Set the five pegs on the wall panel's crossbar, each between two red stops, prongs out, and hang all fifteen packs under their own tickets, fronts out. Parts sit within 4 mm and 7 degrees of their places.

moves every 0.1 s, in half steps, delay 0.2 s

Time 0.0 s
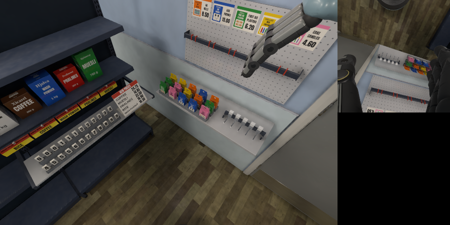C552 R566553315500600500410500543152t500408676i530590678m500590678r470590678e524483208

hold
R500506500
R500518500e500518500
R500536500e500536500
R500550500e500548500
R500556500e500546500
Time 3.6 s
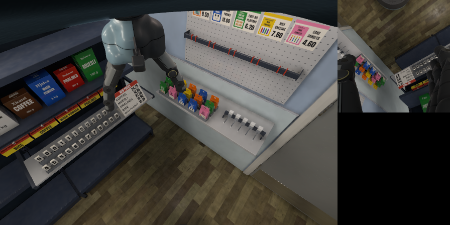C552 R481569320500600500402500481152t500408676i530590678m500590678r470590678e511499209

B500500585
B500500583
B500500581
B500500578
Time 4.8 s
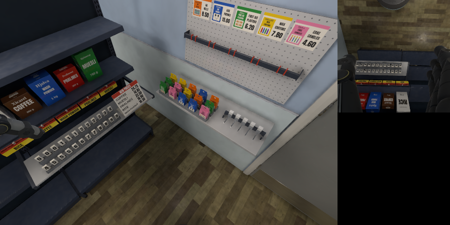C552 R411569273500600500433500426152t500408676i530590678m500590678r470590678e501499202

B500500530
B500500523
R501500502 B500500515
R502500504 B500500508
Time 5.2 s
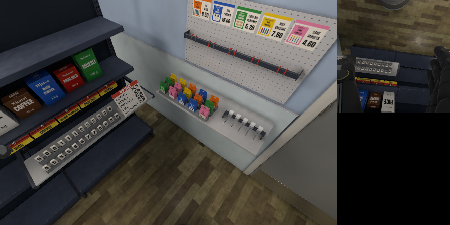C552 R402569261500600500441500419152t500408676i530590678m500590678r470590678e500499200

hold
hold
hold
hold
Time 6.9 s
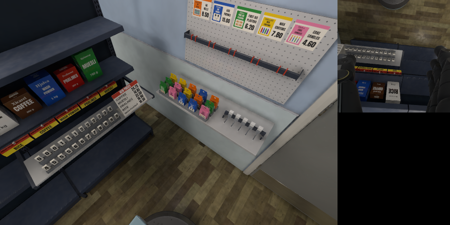C552 R373569292500600500437500422152t500408676i530590678m500590678r470590678e467499226

B575498478
B572499480
B568499483
B562499482
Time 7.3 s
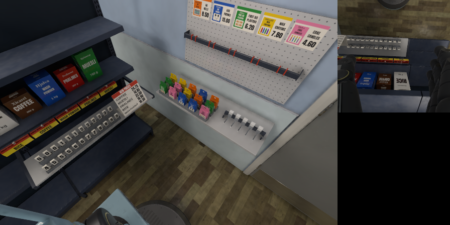C552 R355569318500600500432500426152t500408676i530590678m500590678r470590678e445499246

B556499483
B549499486
B541499489
B532499492
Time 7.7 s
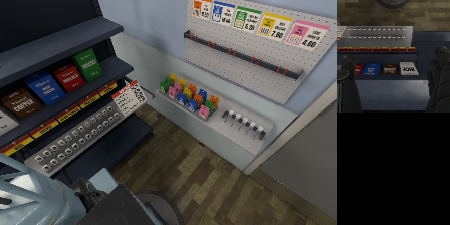C552 R341569341500600500429500430152t500408676i530590678m500590678r470590678e427499264

B522500495
B512500498
B504500497
B500500492
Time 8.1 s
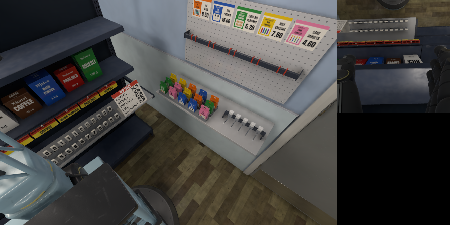C552 R334569353500600500427500432152t500408676i530590678m500590678r470590678e418499275

B500500483
B500500474
B500500465
B500500458
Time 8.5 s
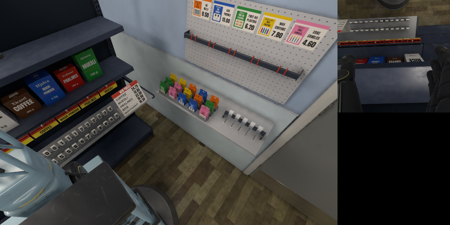C552 R335569356500600500426500433152t500408676i530590678m500590678r470590678e417499276

B500500450
R501500502 B500500443
B500500436
R503500501 B500500431
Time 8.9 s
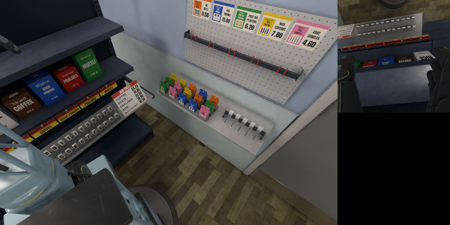C552 R346569366500600500419500442152t500408676i530590678m500590678r470590678e419499277

R501500502 B500500426
B500500422
B500500419
B500500417
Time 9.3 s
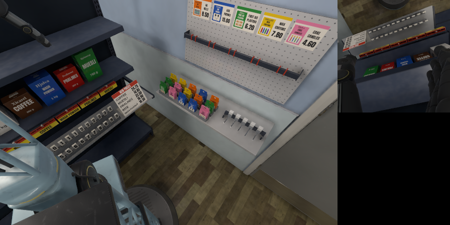C552 R367569380500600500409500458152t500408676i530590678m500590678r470590678e422499279

B500500416
B500500415
B500500416
R502500499 B500500418
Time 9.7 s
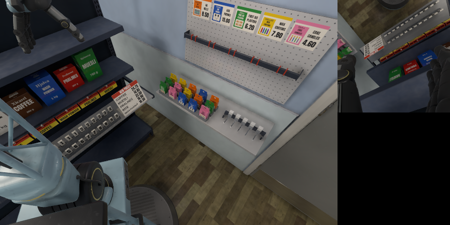C552 R396569392500600500402500480152t500408676i530590678m500590678r470590678e426499281

B500499421
B500499424
B500499428
B500499434
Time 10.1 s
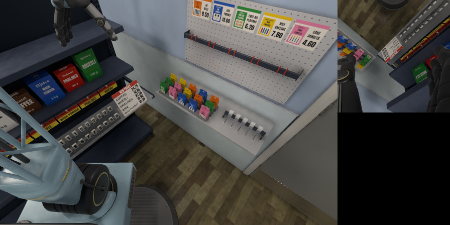C552 R427569397500600500400500503152t500408676i530590678m500590678r470590678e431499282

B500499440
R498500501 B499499447
B499499454
B500499462
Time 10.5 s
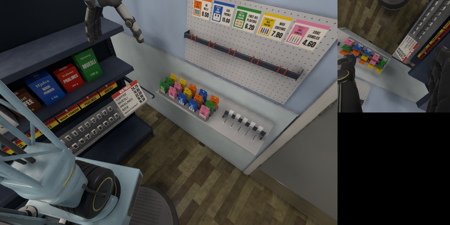C552 R452569395500600500402500522152t500408676i530590678m500590678r470590678e434499281

B500499470
R498500501 B500499479
B500499488
R497498499
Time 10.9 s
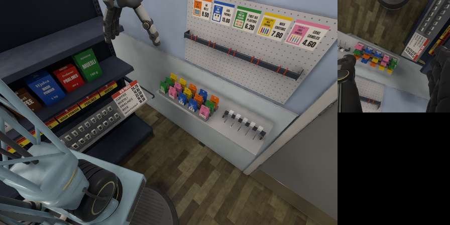C552 R467569392500600500405500533152t500408676i530590678m500590678r470590678e436499281

R498500501
hold
hold
hold
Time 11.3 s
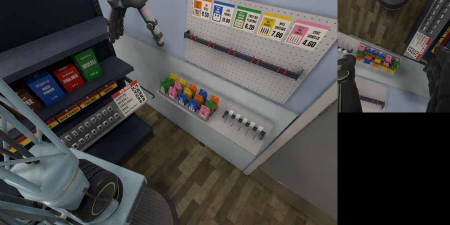C552 R469569391500600500406500535152t500408676i530590678m500590678r470590678e437499281

R516512501502502499500t500501500i500499500m500499500r500499500 B500500500
R534528501t500504500i500495500m500495500r500495500
R562550503504506498500t500508500i500492500m500492500r500492500
R581564504505508497500t500510500i500490500m500490500r500490500
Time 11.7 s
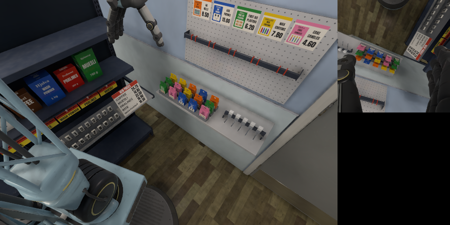C552 R470570391500600500406500535152t500408676i530590678m500590678r470590678e437499281

R592572505509510496500t500510499i500490499m500490499r500490499
R596576503509508496500t500509499i500490499m500490499r500490499
R597576503508508494500t500507500i500490500m500490500r500490500
R597578505508508494500t500506500i500489500m500489500r500489500
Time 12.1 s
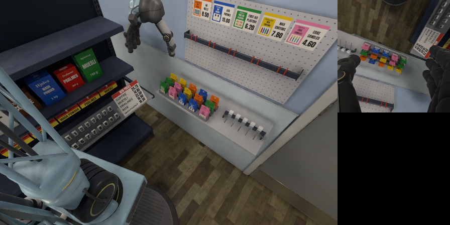C552 R484582392502600503408500539137t500418676i530579678m500579678r470579678e439499284

R596576503508510494500t500506500i500489500m500489500r500489500
R596576503509510496500t500507500i500488500m500488500r500488500
R596576503509510496500t500508499i500488500m500488500r500488500
R597578505508508494500t500509499i500488500m500488500r500488500
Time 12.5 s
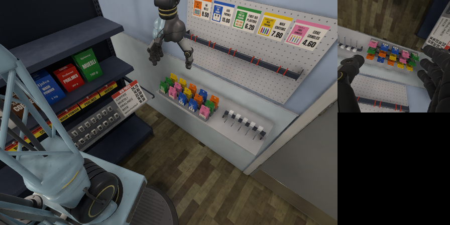C552 R503597392505600508411501545116t500426676i530566678m500566678r470566678e444500290

R596578503508508494500t500509499i500488500m500488500r500488500
R597578505508508494500t500510500i500488500m500488500r500488500
R597576503508510494500t500510500i500488500m500488500r500488500
R597576505508510494500t500511500i500488500m500488500r500488500
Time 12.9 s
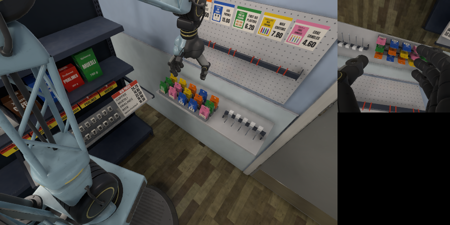C552 R523613393508599512414501550093t500435676i530552678m500552678r470552678e452502299

R597576505508510494500t500511500i500488500m500488500r500488500
R597576505508508494500t500511500i500488500m500488500r500488500
R596578503509508496500t500511500i500488500m500488500r500488500
R596578503509510496500t500512500i500495500m500495500r500495500
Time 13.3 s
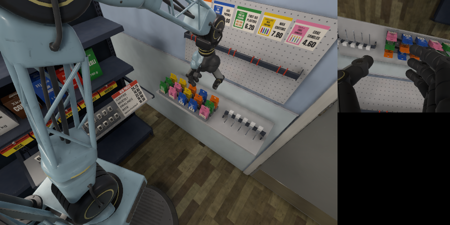C552 R542628394512598516417501556068t500446676i530538678m500538678r470538678e463507309

R597576505510510493500t500512500i500495500m500495500r500495500
R595576506510508493500t500512500
R594578504510510493500t500512500
R595580506510512493500t500502500i500498500m500498500r500498500
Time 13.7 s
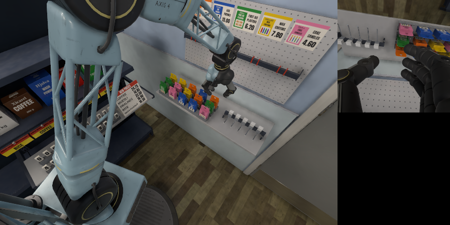C552 R561644394516597520421501561046t500459676i530528678m500528678r470528678e477513318

R586588511508510494500t500511497i500493498m500493498r500493498
R576592513507506496500t500502500i500499500m500499500r500499500
R559598515t500504500i500501500m500501500r500501500
R545596518t500503500i500501500m500501500r500501500
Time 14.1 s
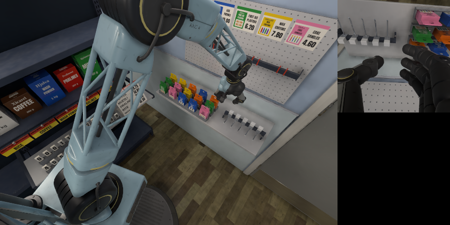C552 R580660395521595524425500566034t500467676i530525678m500525678r470525678e492523325

R527578518t500511497i500495499m500495499r500495499
R513554513t500501501i500501501m500501501r500501501
R505524506t500499501i500502501m500502501r500502501
Ri500504501
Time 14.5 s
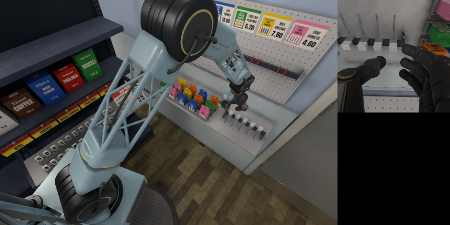C552 R589679398521594525426499567026t500473675i530523677m500523677r470523677e506535330

R500500500
hold
hold
R501512506
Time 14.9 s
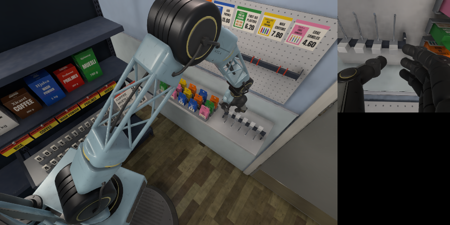C552 R590682399522594525426499567028t500473676i530525678m500525678r470525678e507537331

R503526510
R505540515499500498500e509526527
R507542514e510528529
R502534513
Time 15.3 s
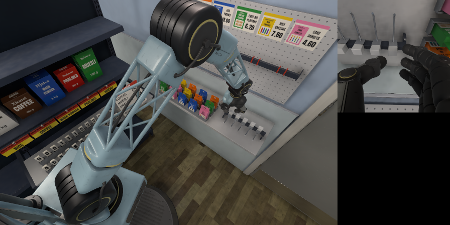C552 R591685400522594525426499567029t500473676i530525678m500525678r470525678e509539333

R500522509
R495516507
R493512508
R490514507
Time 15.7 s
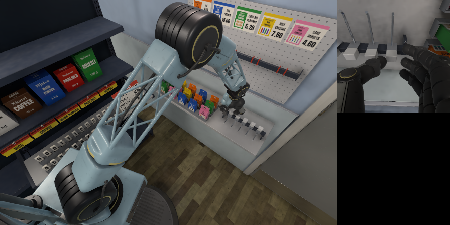C552 R591691403523594525426500567029t500473676i530525678m500525678r470525678e510544337

R494512505
R495508503
hold
hold
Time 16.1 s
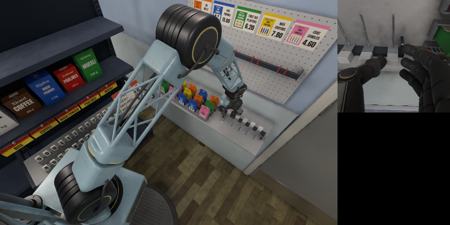C552 R590694404523594525426500567029t500473676i530525678m500525678r470525678e511545339

Rt500501500i500498500m500498500r500498500
Rt500504500i500495500m500495500r500495500
Ri500495500
Rt500504500i500495500m500495500r500495500
Rt500504500i500496500
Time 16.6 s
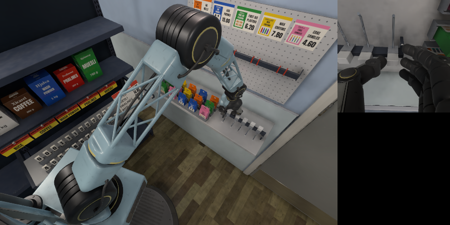C552 R590694404523594525426500567026t500473676i530524678m500523678r470523678e511545339

Rt500505498i500497499m500497499r500497499
Rt500511496i500495498m500494498r500495498
Rt500514494i500494497m500491496r500494497
Rt500512495
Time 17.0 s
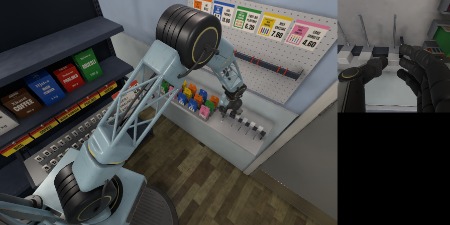C552 R590694404523594525426500567021t500477676i530519678m500521679r470519678e511545339

Rt500511497i500496499m500487496r500496499
Rt500509498
Rt500509497m500485495
Ri500499500r500499500
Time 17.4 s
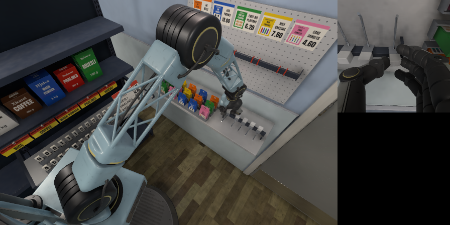C552 R590694404523594525426500567018t500481674i530513675m500523679r470513675e511545339

Rt500507498m500487497
R498490501t500504499i500501501m500489497r500501501
R498472501t500503499i500502501r500502501
R500448500t500502499i500503501m500490497
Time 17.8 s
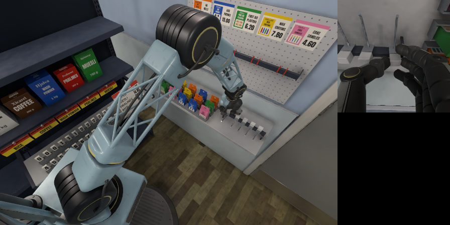C552 R590694404523594525426500567019t500481674i530512675m500523679r470511675e511545339

R500430500t500501500m500491497r500502501
R493416508i500503501r500502501
R479404524m500490497r500502501
R462402541m500491497
